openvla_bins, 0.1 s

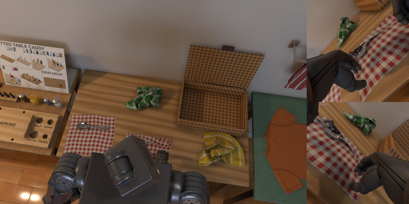R 33 314 1388, 0 44 90, 8 -89 44, 24, tips 12 21 104, 18 58 105, 3 58 105, -11 58 102, -23 60 91. L -139 296 1394, 0 44 90, -22 88 -43, 24, tips 12 -21 104, 17 -58 105, 4 -58 105, -10 -58 102, -23 -60 91. Base. Camera 1420, 1 -45 -89

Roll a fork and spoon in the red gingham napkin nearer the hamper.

128 130 131 128 128 128 78 128 128 128 128 128 128 128 128 128 128 128 128 128 128 128 128 130 132 128 127 128 77 128 128 128 128 128 128 128 128 128 128 128 128 128 128 128 128 128 128
